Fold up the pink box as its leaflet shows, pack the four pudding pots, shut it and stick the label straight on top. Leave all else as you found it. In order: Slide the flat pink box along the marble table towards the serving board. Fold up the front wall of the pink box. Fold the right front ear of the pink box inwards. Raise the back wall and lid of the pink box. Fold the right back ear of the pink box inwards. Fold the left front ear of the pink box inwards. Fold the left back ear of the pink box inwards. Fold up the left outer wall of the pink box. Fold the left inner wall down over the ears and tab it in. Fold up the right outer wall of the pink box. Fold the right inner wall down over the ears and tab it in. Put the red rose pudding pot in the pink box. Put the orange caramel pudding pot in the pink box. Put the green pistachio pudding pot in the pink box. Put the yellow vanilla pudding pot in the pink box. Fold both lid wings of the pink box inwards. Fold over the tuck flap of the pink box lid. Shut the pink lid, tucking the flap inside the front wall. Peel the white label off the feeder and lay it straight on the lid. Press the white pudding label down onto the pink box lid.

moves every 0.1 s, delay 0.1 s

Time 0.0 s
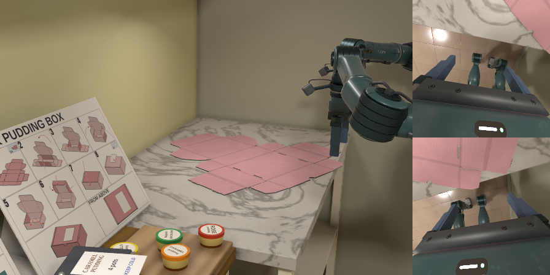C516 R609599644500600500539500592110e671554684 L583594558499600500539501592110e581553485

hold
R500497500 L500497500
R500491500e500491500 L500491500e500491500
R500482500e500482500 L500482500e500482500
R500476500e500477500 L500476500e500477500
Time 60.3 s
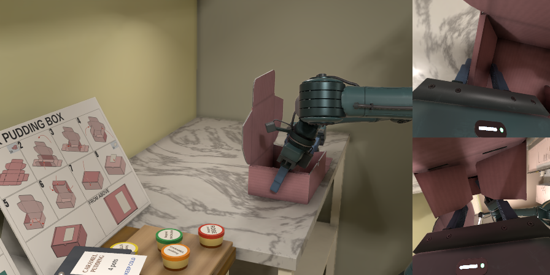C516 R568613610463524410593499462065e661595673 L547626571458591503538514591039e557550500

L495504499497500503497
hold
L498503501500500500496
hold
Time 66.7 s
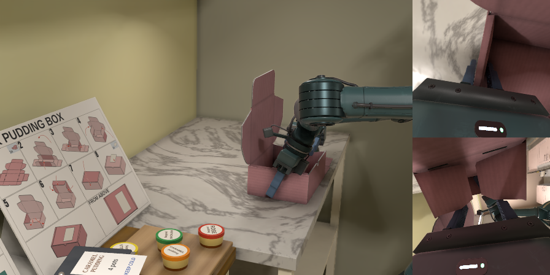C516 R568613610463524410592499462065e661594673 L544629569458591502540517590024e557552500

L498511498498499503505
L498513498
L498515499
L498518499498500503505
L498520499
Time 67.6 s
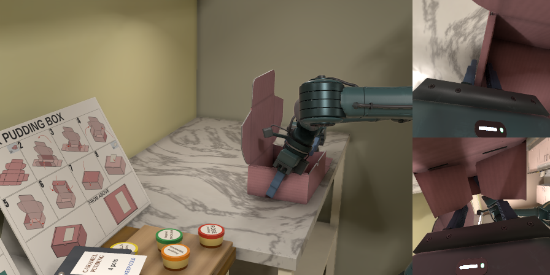C516 R568613610463524410592499462065e661594673 L544629569458591500539517591026e557552500

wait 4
L498521500
L498522500
L498523500
L498524499
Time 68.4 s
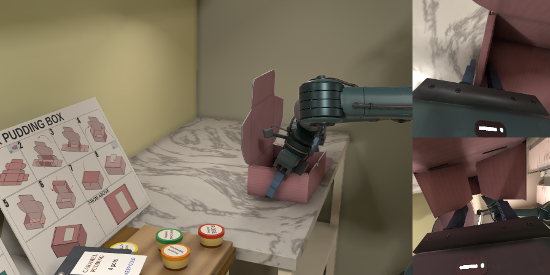C516 R568613610463524410592499462065e661594673 L544630569458591500539518590025e557552501

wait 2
L498519499
L498514499
L498508500
L498504500500500503494
L498504500
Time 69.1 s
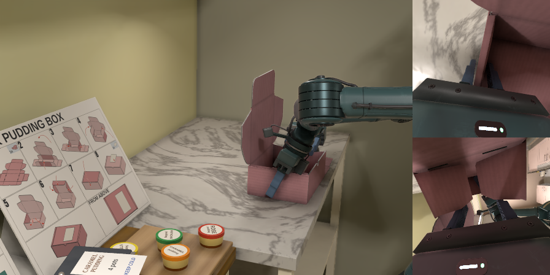C516 R568613610463524410592499462065e661594673 L544629569458591499539519590026e557552501

hold
L499505500500500502494
hold
L499505500500500502494
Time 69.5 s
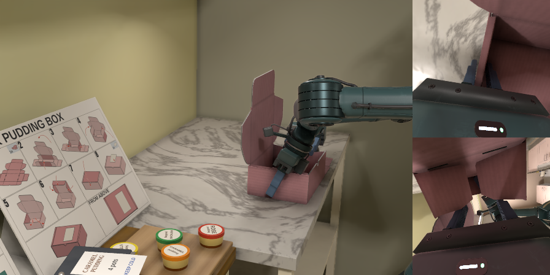C516 R568613610463524410592499462065e661594673 L544629569458591500539518590021e557552500

hold
L499505500498500503504
hold
hold
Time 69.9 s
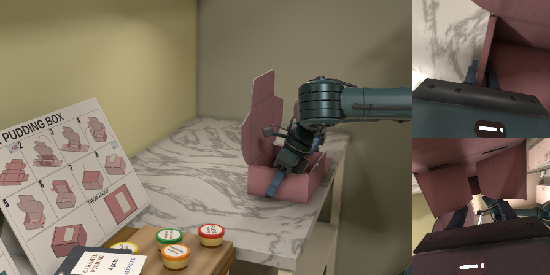C516 R568613610463524410592499462065e661594673 L544629569458591502539516591019e557552499

L498508499497500504504
L498511499
L498514499
L498517499
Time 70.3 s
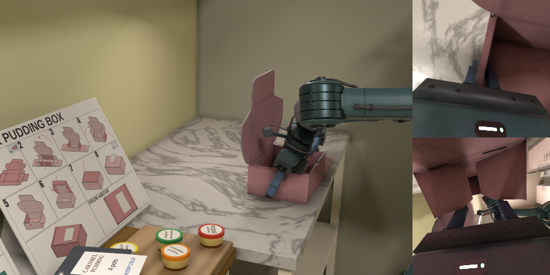C516 R568613610463524410592499462065e661594673 L544629569459591503539515591018e557552499

L498520499e500506512
L498523499496499504510
L498523499496499504508
hold
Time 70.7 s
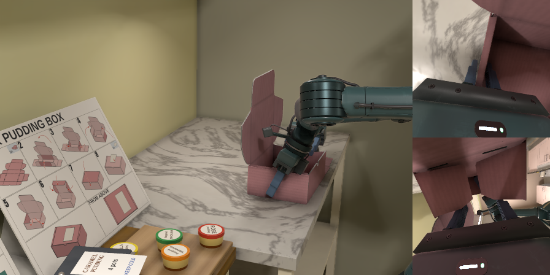C516 R568613610463524410592499462065e661594673 L544630569458591501539517591025e557552500

hold
hold
hold
R498499502 L499515501502499502503
R498488504503501502494 L499510502506499500500
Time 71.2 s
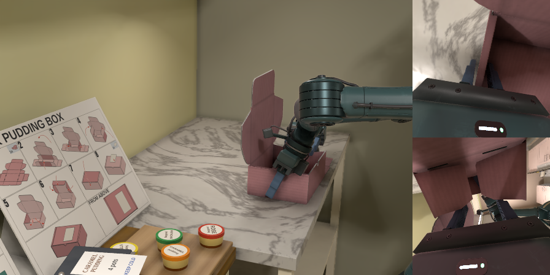C516 R568613610463524410592499462064e661594674 L544630569458591501539518590026e557552500

R501484510506501507500 L500506503508500499500
R506489516509500512494 L500501504509500499500
R508495520511500514500 L499496502509500498500
R508498520511500515494 L499493501509500498494
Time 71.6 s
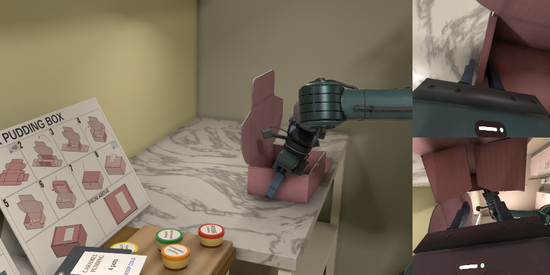C516 R569608615459528413591514462053e666590677 L544629570461592509539507592029e558552494

R508498520511499515500 L500495501506500499500
R509499520510499514494
R509501519511499514500 L500500501501500500494
R509502518511499514494e517490504 L500500500
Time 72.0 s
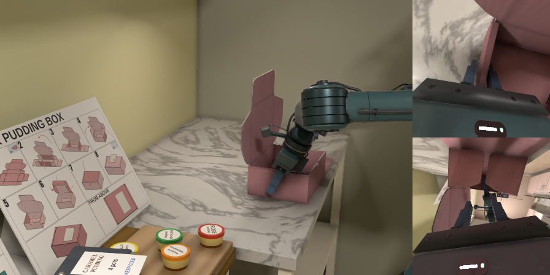C516 R573607624453532418586539467041e674587679 L544627570462591515539501592019e558552491

R510504517512498513500 L500500499500500500494
R510506517512498512494
R510508517513498512500 L500502500500500500497
R510508516513498512494
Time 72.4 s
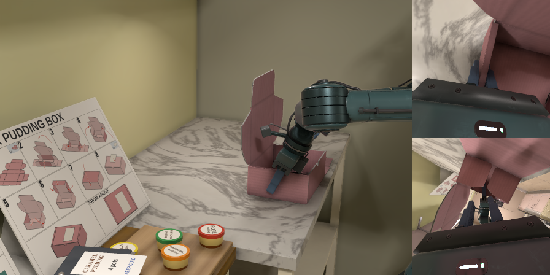C516 R577609631449536422576561478029e681583680 L544627570462591516539500592010e558552491

R510508516513498512500 L500501500502500499497
R509508516513498512494 L500501499504500498500
R509507517513498512500 L500501499506500497500
R510507517513498512494 L499501499506500497500
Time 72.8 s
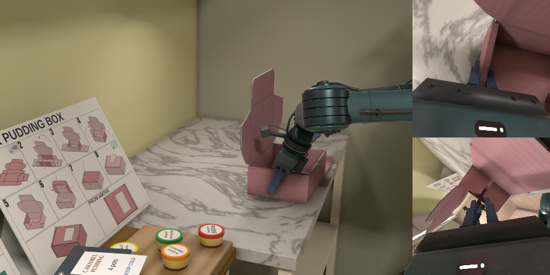C516 R581612638444541428564577493017e687580681 L544627570464591519539496592009e559553488

R511508520513498511500 L499501499506500497500
R512508523513498511497 L499501499505500498500
R513508528514497511500 L500501499503500499500
R514508531515497510497
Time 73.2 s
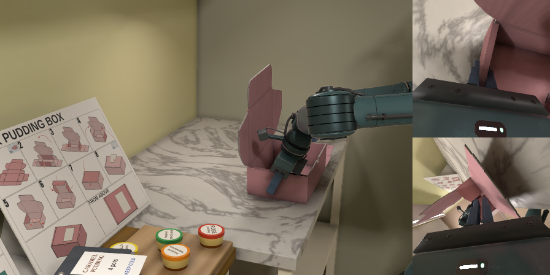C516 R586615648438543434549586511005e694575681 L544627569467591527539487591009e560554483

R515507533515497510500e512482502 L500501500
R514507532513497509500e510482502 L500501500500500500500
R508505520508498506500e505490501
R503502507e502497500
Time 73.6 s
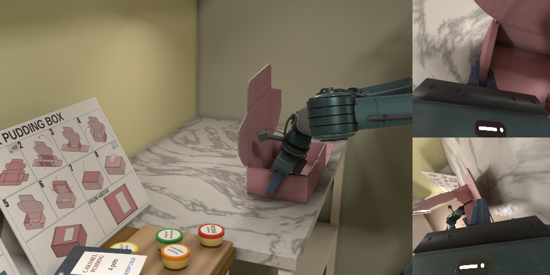C516 R592618661435547440536588530000e698569682 L544627569467590527539487591009e560554483

R500500500501500500500e500500500
Re502501499
hold
hold
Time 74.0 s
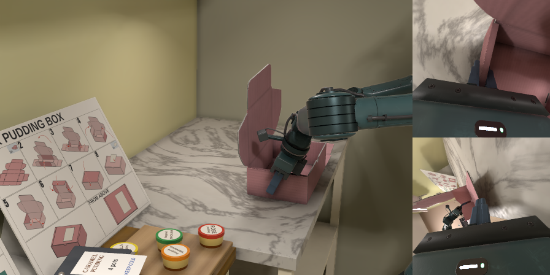C516 R592618662434547441535588532000e698569682 L544627569467590527539487591009e560554483

hold
R500501500
R500506500
R501515500501501499500
R501522500502501498500
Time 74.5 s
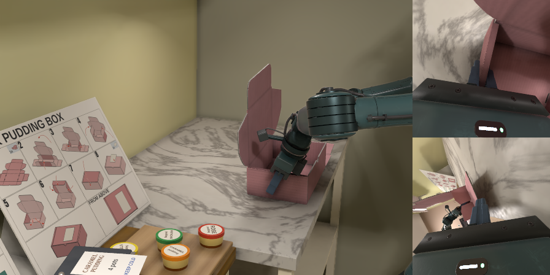C516 R592621662435548441536588532000e698571681 L544627569467590527539487591009e560554483

R500524500503501497500
R497519493
R491509479501500499500
R487497471499499500500
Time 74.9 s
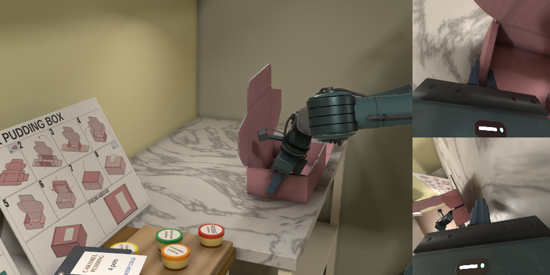C516 R590628658436551443538586534000e696576680 L544627569467590527539487591009e560554483

R486486471498498502500
R488479474497495504500
R489475474495492505500
R488477474495489505500 L500501501499500500500
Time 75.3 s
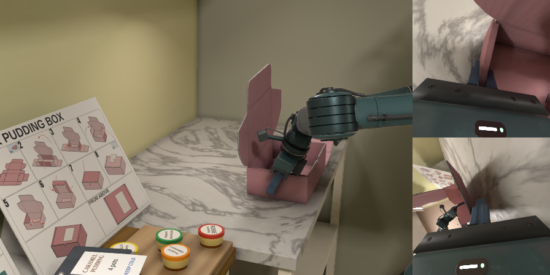C516 R585620646437545436532589532000e693580680 L544627569467590527539487591009e560554483

R487485472495486505500 L501502501497500501500
R486494471495486504500 L501502501495500502500
R487501470494487504500e473525492 L501503501494500503500
R487505471495488503500 L501503502494500503500e497495516
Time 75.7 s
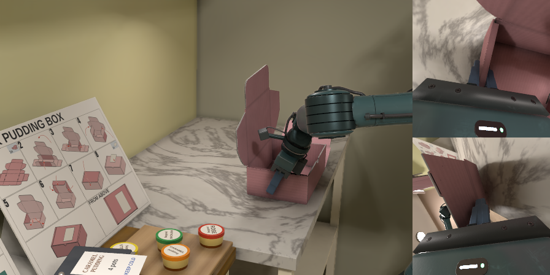C516 R580617634449536422520593530000e683590677 L544627569465591521539493592009e559553487

R488507473496489503500 L501503502494500503500
R490505480497492502500 L501503501496500502500
R495504490
hold
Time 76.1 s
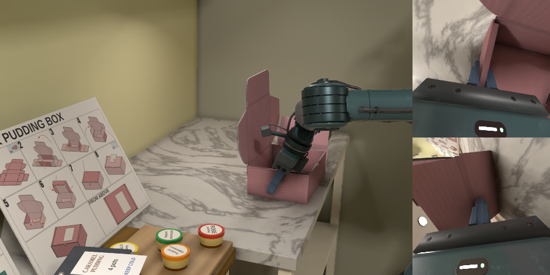C516 R576618626458531415514595528000e674596673 L544627570462591515539501592009e558552491

hold
hold
R497497497500499500520
R494492493500498500540
R491488492500497500500
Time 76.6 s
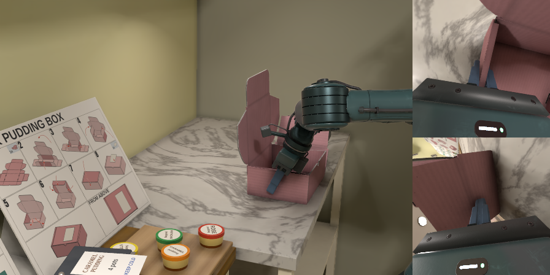C516 R576618625458531415513595528006e673597673 L544627570462591516539500592009e558552491

R491488493500497500540
R492489494500498500540
R493490492501498499534
R493495491506498497500
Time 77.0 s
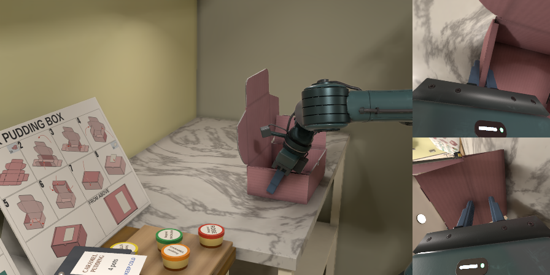C516 R572613622462532413513595529043e667596673 L544627570462591516539500592009e558552491

R494499491512499494500
R495501491516500493500
R496504491517500493500
R496504491517500492500
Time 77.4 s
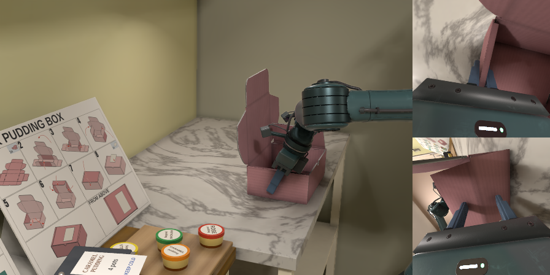C516 R570612618466550420519587546063e661591676 L544627570463591516539499592009e558552490

R496504490517500492500
R496505491517501494500
R498507493518501495500
R499508494518501496500
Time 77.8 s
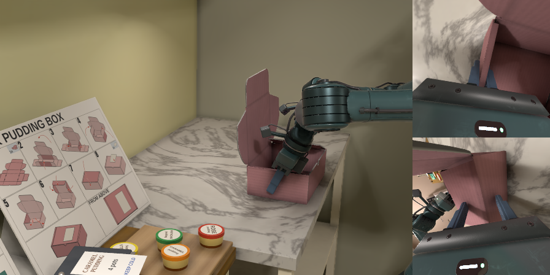C516 R569614615471571436527570566063e653586676 L544627570462591516539500592009e558552491

R500508495519501497497
R500508496519501498500
R500509496519501498496
R500511496518502499500
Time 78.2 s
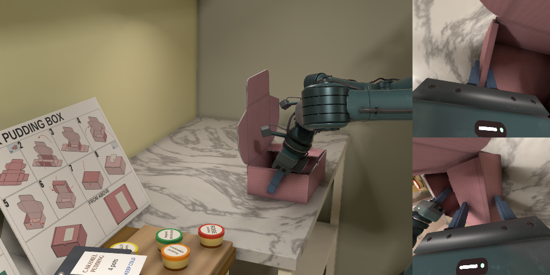C516 R569616614473587459530548582059e645583675 L544627570462591516539500592009e558552491

R499513497518502499495
R499516498518503500500
R497520499517503501496
R497521500516503501500e485502490
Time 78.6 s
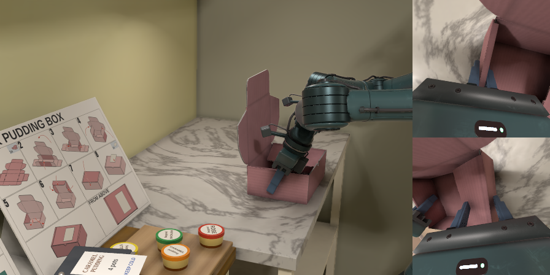C516 R569619614471595486534524591051e638582671 L544627570462591515539500592009e558552491

R496523501516504501496e485503489
R497518504517503502500
R496515507517501501496
R497511511518501500500
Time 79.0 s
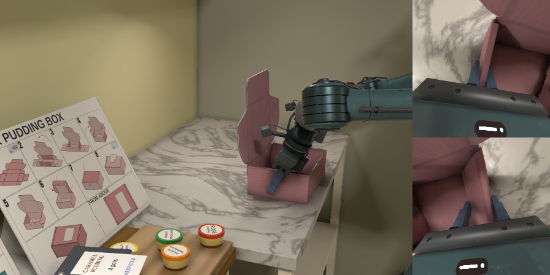C516 R568626616469594512537500593043e631582667 L544627570462591516539500592009e558552491

R497508513517502500496
R498504509511501500500
R498503504504500500496
hold
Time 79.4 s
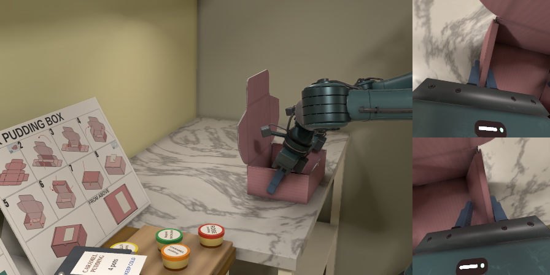C516 R567627619468590529538484591039e628582664 L544627570462591516538500592009e558552491

R499503503502501499496
hold
R499503502502501500496
R499503502499501501505
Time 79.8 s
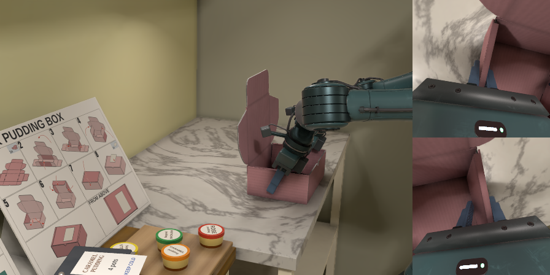C516 R567627619468590528537485591035e628582665 L544627570462591515538500592009e558552491

R499503502496501502505 L500503501500501500500
R499503502495501503505
R500503502494501503505
R500503502493501503505
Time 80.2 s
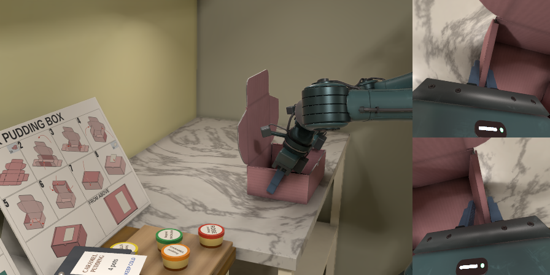C516 R567627619465591522538493592027e632582667 L544627570462591515538500592009e558552491

R500502502493501503505
R500501502493500503505
R500501502494500503505
R500501503496501502505
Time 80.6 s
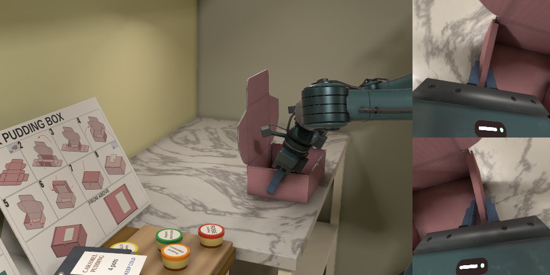C516 R567627619461591512538504592019e637583670 L544627570462591515538500592009e558552491

R500501502498501501505
R499501501499500500505
R499501501500500500500
R499501501500500500505
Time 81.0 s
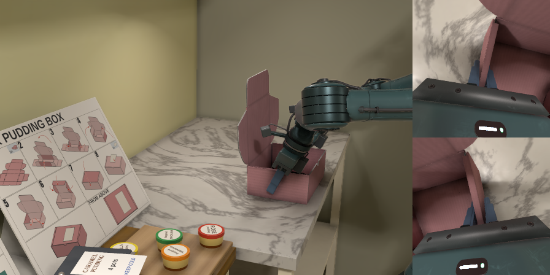C516 R567627620460591510539507592015e638583671 L544627570462591515538500592009e558551491

hold
hold
R499501501504500498500
R499501501507500497500
R500501502509500496500e485495493
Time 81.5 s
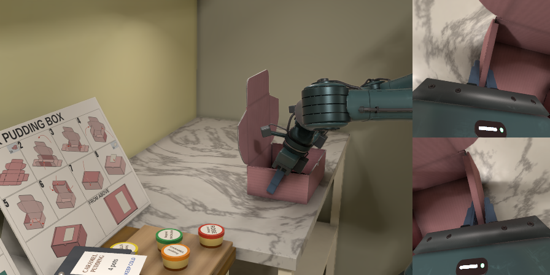C516 R567627620462591513539503592015e636583670 L544627570462591515538500592009e558551491

R500501502509500496500
R500502502
R500503502502501499500
R500504502500501500500
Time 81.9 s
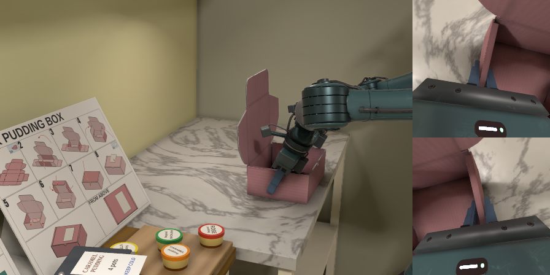C516 R567627620463591517538499592015e634582669 L544627570462591515538500592009e558552491

R500503502499501500500
R499501501498501501500
R499501501497501501505
R499501500496501502500
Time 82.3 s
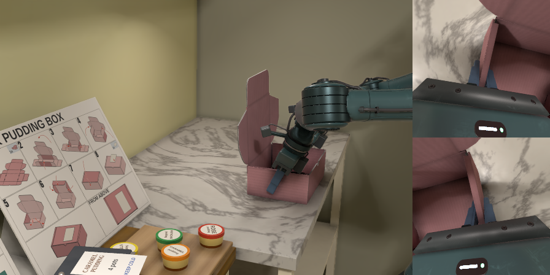C516 R567627620462591514539502592011e636582670 L544627570462591515538500592009e558552491

R499501499496500502505
R498501499496500502500
hold
hold
R498502501502500499504
